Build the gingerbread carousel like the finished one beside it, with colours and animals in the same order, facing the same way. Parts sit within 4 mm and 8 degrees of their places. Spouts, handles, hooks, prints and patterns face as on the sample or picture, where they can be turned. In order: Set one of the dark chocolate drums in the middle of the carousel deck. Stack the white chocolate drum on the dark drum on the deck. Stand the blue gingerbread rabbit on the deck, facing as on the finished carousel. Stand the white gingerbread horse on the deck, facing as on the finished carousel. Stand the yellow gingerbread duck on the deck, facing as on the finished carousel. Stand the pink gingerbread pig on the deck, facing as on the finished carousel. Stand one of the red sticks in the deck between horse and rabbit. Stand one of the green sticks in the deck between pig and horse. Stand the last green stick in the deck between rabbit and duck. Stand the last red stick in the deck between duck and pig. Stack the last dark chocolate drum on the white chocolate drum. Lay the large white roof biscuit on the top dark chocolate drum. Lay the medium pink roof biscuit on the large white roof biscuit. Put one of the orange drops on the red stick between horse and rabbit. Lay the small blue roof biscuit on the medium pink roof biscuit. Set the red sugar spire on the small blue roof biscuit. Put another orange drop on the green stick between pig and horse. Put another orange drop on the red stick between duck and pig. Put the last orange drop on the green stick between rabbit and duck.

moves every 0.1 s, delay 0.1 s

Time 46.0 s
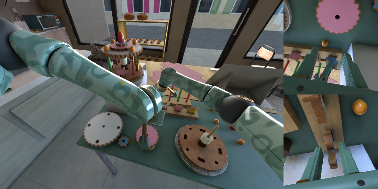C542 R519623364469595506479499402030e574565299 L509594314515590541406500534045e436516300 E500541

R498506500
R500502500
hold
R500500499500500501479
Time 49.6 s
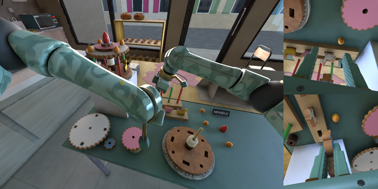C542 R517592347468594506479499402012e590549297 L509594314515590541406500534045e436516300 E500541

B509442501
B508446501
B507453501
B506462500
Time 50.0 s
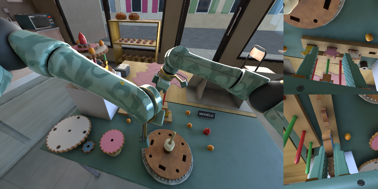C542 R517592347467594506479499402012e590549297 L509594313515590541406500534045e435516300 E500541

B504473500
B502486500
hold
L497499499
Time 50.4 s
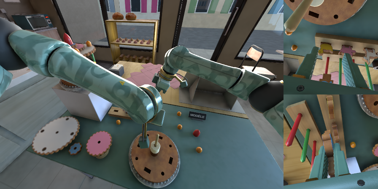C542 R517592347467594506479499402012e589549297 L509594313514590541406500534045e435516300 E500541

hold
hold
hold
hold
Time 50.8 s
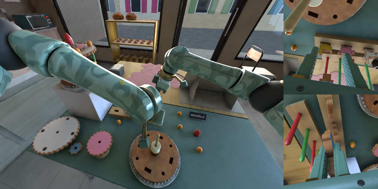C542 R517592347468594506479499402012e590549297 L509594314515590541406500534045e436516300 E500541

hold
R506501495 L499500502499497500500
R514503489500501500500 L497501506498494500497
R524505482500503500500 L494502510498490501500
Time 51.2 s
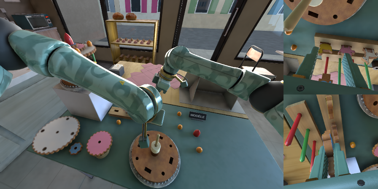C542 R518592346468594506479499402012e591549297 L509594314514590541405500532045e436516300 E500541

R531507476500503500500 L491503514497486501500
R537509472499503500500 L491504516496484501500
R539510470499504500500 L490504517495483501500
R538510471499504500500 L490504517495482500500
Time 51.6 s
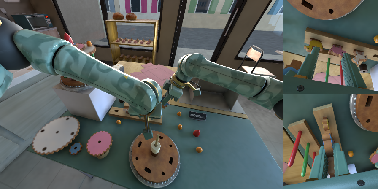C542 R530596336468594508475500403012e605551289 L506596320506592538401500514042e437516300 E500541

R535509473499503499500 L490504516495482500497
R526506479500502499500 L490504516496482500500
R517504486 L490504517496482500500
R509502493499501500500 L490504517496482499500
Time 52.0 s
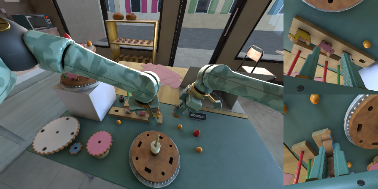C541 R544599325468594510470500405012e619553276 L502598327496595531401500486039e438517301 E500541

L490504517496482498500
R500500499 L490504517496483498500
L491504517496483498497
L491504516496482498500
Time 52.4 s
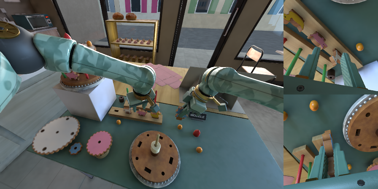C542 R547600323469594509469499405012e621553274 L497600335491597523408501460039e439519301 E500541

L491504516496482498500
L491503517496483497500
L492503517497483497500
L492504516497482497500
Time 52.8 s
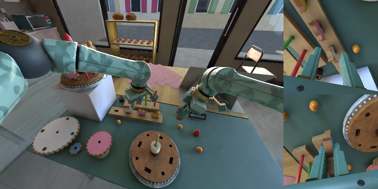C542 R547600323469595509469499405012e621553274 L494601343490599514422500437036e440523303 E500541

L492504516497482497497
L492504517497482496500
L492503518498482496500
L492503517498483496500
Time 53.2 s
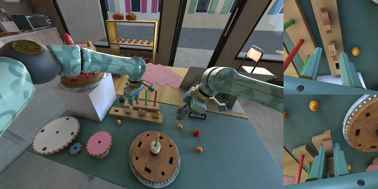C542 R547600323469594509469499405012e621553274 L490603350492600506442500418033e441527304 E500541

L492504517499483496500
L493504517499483496500
L494503515499484496500
L496502511499488497500e501512501
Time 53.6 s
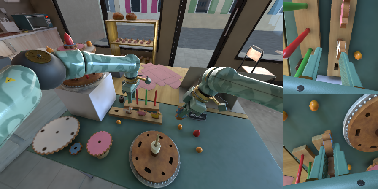C542 R547600323469595509469499405012e621553274 L487605358497600501466500406033e442532304 E500541

L496501508500493499500e500510501
L498500504500497499500
hold
L500499499501500500500
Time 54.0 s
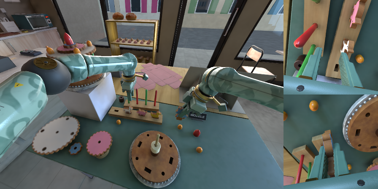C542 R547600323469595509469499405012e621552274 L486606361501600500478500403033e442536305 E500541

hold
hold
L497502494
L494505488
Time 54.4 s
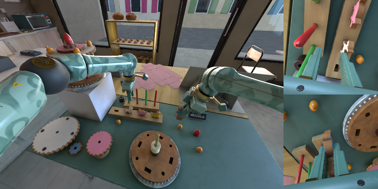C542 R547600323469594509469499405012e621552274 L485606361501600501478501403033e442535305 E500541

L491510481
L489516477
L491523482
L495527489
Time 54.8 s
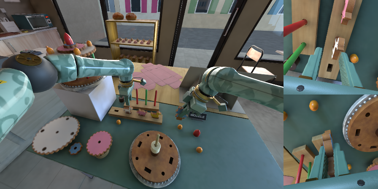C542 R547600323468594509469499405012e621552274 L482610354500600501478501403033e433533305 E500541

L498527495
L499524498
L500516499
L500509499
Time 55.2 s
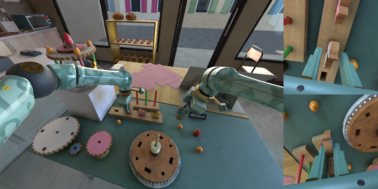C542 R547600323469595509469499405012e621552274 L480622352500600501478501403033e432539305 E500541

hold
L500500500
hold
L500499500500500500476
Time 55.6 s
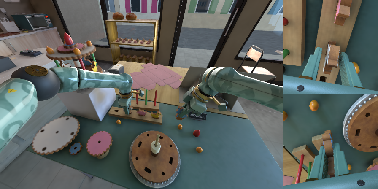C542 R547600323469594509469499405012e621552274 L480624352500600501478501403033e432541305 E500541

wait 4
L500500499500500500497
L500500499500500500504
hold
hold
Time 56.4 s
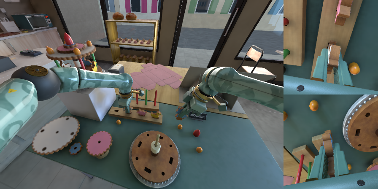C542 R547600323469594509469499405012e621552274 L480624352500600501478501403012e432541305 E500541

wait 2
R495503497500501500500 L500495500
R490506493500502500500 L500489499
R482511488501504500500 L500481499
R475515485501505500500 L500476498500502500500
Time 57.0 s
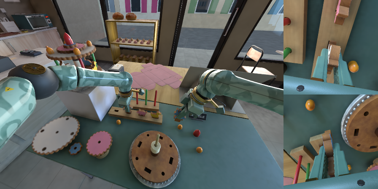C542 R544602321469595510467499406012e620553274 L480621352500600501478501403012e432540305 E500541

R471517482500506500500 L501475495500505500500
R470518481500507501500 L503479492500508500500
R471518482500507501500 L505484488500513500500
R474516483500506500500 L506488485499516500500
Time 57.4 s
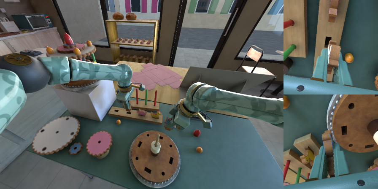C542 R531610314470594513458499409012e615557279 L481612349501600501469501405012e430533304 E500541

R480512487500504500500 L506490484499517500500
R487508492501502500500 L506490483500517500500
R494504495 L506490483500517500500
R498501498500501500500 L506490483500517500500
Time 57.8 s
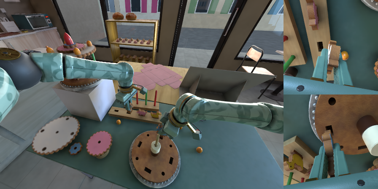C542 R523615309471595515453500412012e609562283 L484607342500600501445501416012e427530303 E500541

L506491484500517500500
L505492485500515500500
L504493489500511500500
L503495493500507500500
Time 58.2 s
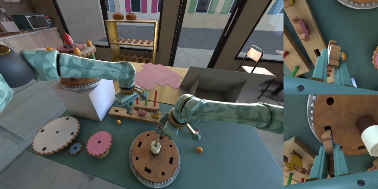C542 R523615309471595515453499412012e609562283 L486604336501600501427501432012e425528303 E500541

L501498496499504500500
L500499498
R500499499
hold
